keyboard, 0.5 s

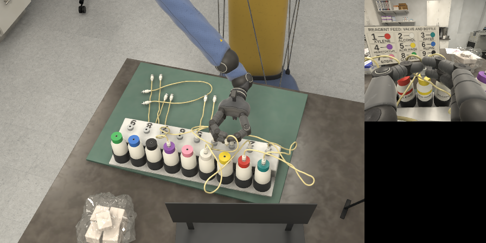R 33 1342 1031, -29 6 -96, -95 8 29, 0, tips 0 -15 159, 15 2 160, -15 11 160. Base. Camera 1548, -6 77 64, 100 8 0

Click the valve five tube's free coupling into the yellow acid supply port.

> a7 f9 s26 k1 e1 j1 index 0 0 1
